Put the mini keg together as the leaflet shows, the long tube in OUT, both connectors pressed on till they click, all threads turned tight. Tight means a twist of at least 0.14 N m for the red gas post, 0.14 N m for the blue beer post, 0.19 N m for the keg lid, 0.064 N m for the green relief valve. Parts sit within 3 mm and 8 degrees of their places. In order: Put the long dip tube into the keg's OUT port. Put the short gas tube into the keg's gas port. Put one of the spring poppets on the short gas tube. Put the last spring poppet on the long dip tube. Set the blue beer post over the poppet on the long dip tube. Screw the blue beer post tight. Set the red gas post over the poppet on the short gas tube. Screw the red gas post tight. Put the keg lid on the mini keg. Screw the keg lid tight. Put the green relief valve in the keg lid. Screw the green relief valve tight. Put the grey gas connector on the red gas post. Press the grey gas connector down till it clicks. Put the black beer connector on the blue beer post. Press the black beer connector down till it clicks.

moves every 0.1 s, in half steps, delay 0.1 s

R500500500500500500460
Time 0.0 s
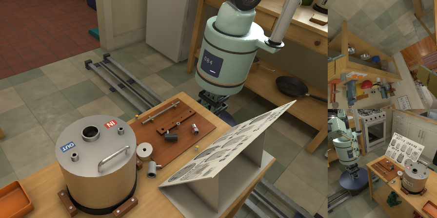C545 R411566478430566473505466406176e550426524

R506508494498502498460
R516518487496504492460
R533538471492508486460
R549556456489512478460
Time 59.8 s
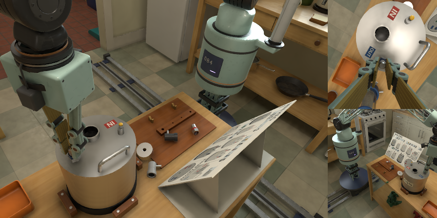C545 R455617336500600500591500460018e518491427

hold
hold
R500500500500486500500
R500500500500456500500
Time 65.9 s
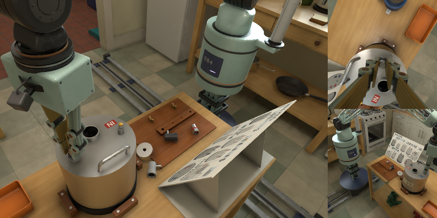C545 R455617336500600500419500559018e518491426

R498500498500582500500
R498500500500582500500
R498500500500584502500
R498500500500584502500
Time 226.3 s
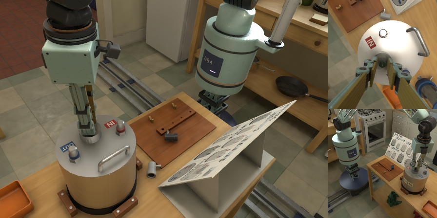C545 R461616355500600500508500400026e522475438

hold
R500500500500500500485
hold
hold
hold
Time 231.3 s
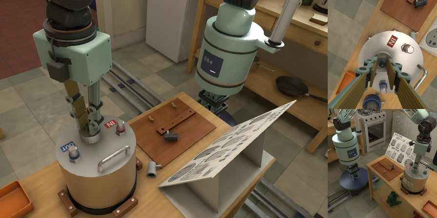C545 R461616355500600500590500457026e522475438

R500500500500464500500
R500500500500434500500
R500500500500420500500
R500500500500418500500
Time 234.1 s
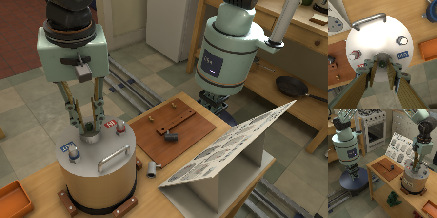C545 R461616355500600500407500462026e522475438

hold
hold
hold
R500500500498500500485
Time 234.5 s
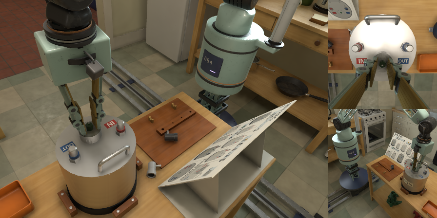C545 R461616355500600500418500443026e522475438

hold
R500500500500500500500
hold
hold
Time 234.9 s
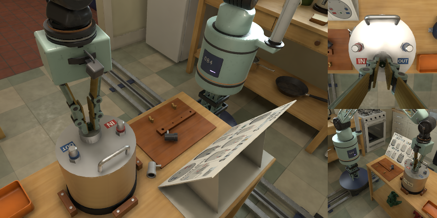C545 R461616355500600500418500443015e522475438

hold
R500500500500518500500
R500500500500552500500
R500500500500574500500
R500500500500580500500
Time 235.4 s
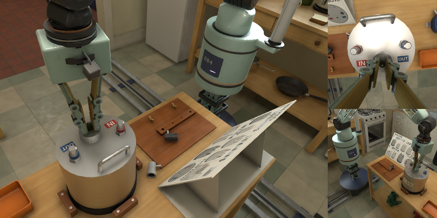C545 R461616355500600500409500459015e522475438

R500500500500582500500
R500500500500582500500
R500500500500582498500
R500500500500580500500
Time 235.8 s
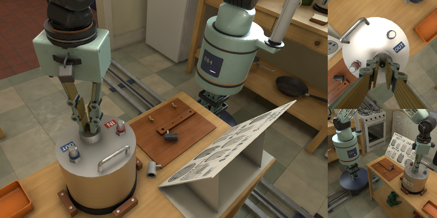C545 R461616355500600500403500526015e522475438

R500500500500580500500
R500500500500582500500
R500500500498582500500
R500500500500582500500
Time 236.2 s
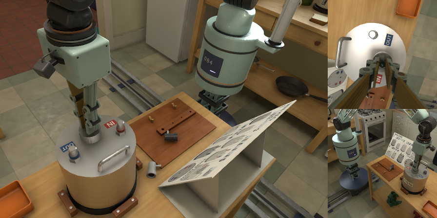C545 R461616355500600500436500577015e522475438

R500500500500580500500
R498500500500580498500
R500500500498582500500
R500500500500582500500
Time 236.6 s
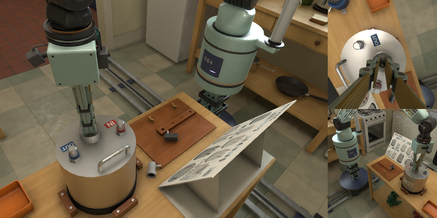C545 R461616355500600500483500599015e522475438

R500500500500582500500
R500500500500582500500
R500500500500582500500
R500500500500580500500
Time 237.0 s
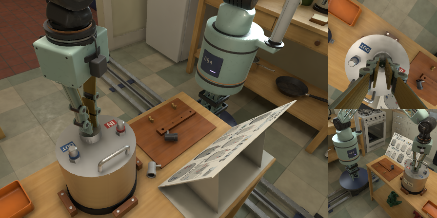C545 R461616355500600500551500586015e522475438

R500500500500572500500
R500500500500558500500
R500500500500546500500
R500500500500542500500
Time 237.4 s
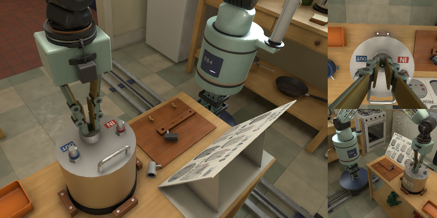C545 R461616355500600500585500552015e522475438

R500500500500542500500
R500500500500542500500
R500500500500534500500
R500502500500518500500
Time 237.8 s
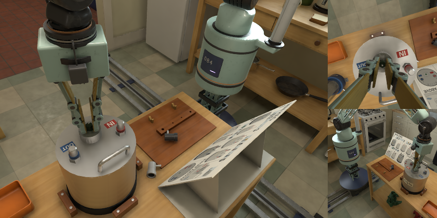C545 R461616355500600500597500525017e522475438

hold
hold
R500500500500500500510
hold
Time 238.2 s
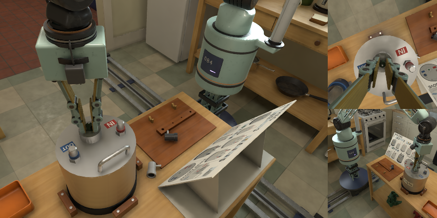C545 R461616355500600500598500521017e522475438

R500500500500502500500
hold
R500498500
R500484500
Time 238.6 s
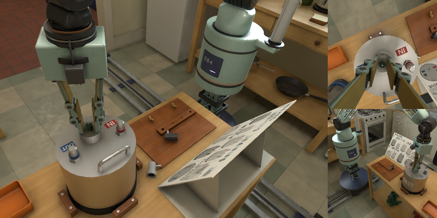C545 R461616355500600500598500520027e522475438

R504466502
R526446513494498508500
R551440526488498514500
R579454539485498518500
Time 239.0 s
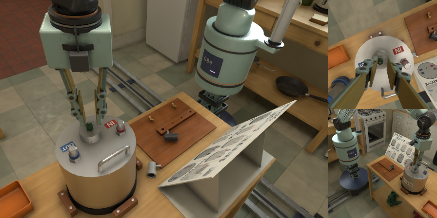C545 R466607357495600495598506521027e530465445

R589484541483496519500
R595514537479494517500
R591528535475494517500
R577546526474496513500
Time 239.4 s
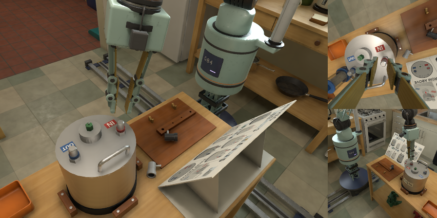C545 R485608366481596479595524522027e547448458

R567554520472498507500
R556562514470502503500
R546568509468506499500
R538576503468508497500
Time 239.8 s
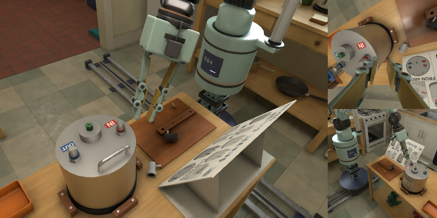C545 R497620369476587458593533515027e550446459

R540586495468508495500
R536590489468502493500
R520590489470502491500
R512588486472500489500
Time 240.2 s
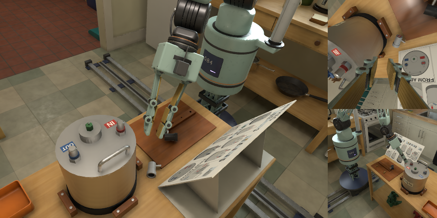C545 R505638368477577440595531503027e540459445

R507588484474500489500
R503590484478502489500
R499584482480502489500
R497574484484502491500
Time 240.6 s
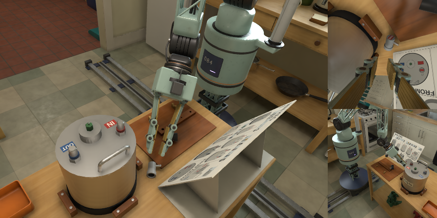C545 R507656365481568429597524497027e526481430

R494556488488500494500
R496538490
R494520496496500498500
R498508498
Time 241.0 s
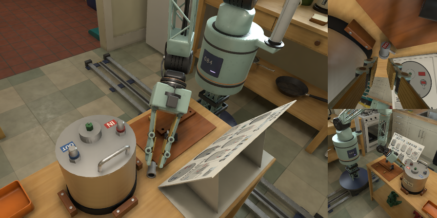C545 R506665362483564425598521495027e519493424

R498502500500500500500
hold
hold
R500502500500500500515
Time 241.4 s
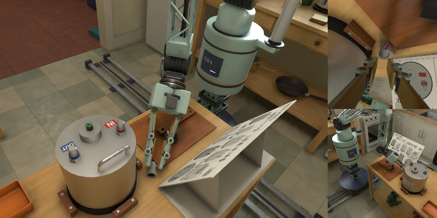C545 R506665362483564425598521495027e519493424

hold
hold
hold
hold
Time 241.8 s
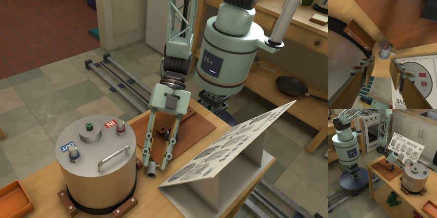C545 R506665362483564425598521495042e519493424

hold
R498506498
R496518492502500500500
R494528486
R497532484502500502500
R496526486
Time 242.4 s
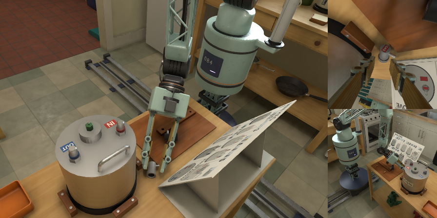C545 R506669361483565426598520496042e519496422

hold
hold
R500498500
hold
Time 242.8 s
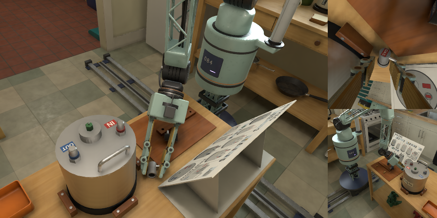C545 R505672359482565426598521496042e518499420

R500500500500500500460
R500500500500500500460
R500500500500500500460
R500500500500500500469
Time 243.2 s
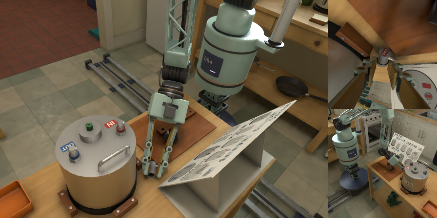C545 R505672359482565426598521496031e518499420

hold
hold
R500494500
R502478500500500502500
R506454502506498510500
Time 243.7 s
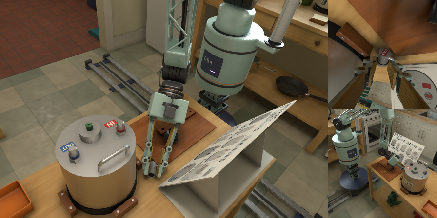C545 R505672359482565426598521496030e519499420

R512426504515492524500
R514412506523486533500
R512414506531478531500
R508424504537472525500
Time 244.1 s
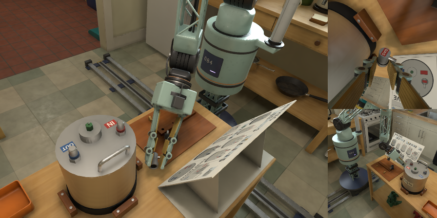C545 R507656360477569431592538507030e534477429

R506430502543468521500
R504434502545464519500
R502438502545462517500
R500440502544464513500
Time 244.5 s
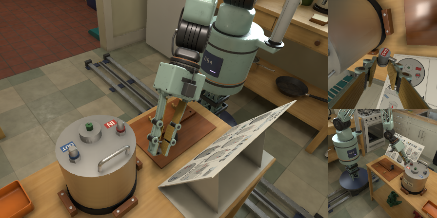C545 R508643361479582446581545537030e544462439

R498444502544468509500
R496446502544470505500
R494442500544472505500
R490436500544472509500
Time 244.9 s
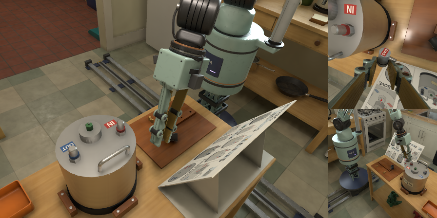C545 R508630361484595473562531572030e552453447

R484434499541472523500
R478438499535472535500
R470442497531472543500
R460442495528472549500
